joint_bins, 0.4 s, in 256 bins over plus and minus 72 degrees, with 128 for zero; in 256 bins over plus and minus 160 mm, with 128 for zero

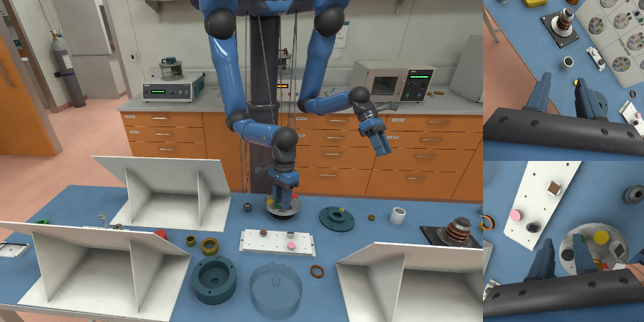R joints -19 14 92 -6 -98 -99, 530 -81 94, 17 -5 -98, -88 -46 -12, 31. L joints 15 -18 135 0 -72 -160, 449 314 204, 68 19 -70, 48 -84 24, 40. Torso joints 793. Base. Camera 1147 -290 647, -85 11 -51, 15 99 -3

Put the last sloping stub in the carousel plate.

133 153 84 137 135 186 85 128 128 128 128 128 128 109 128 128 128 128
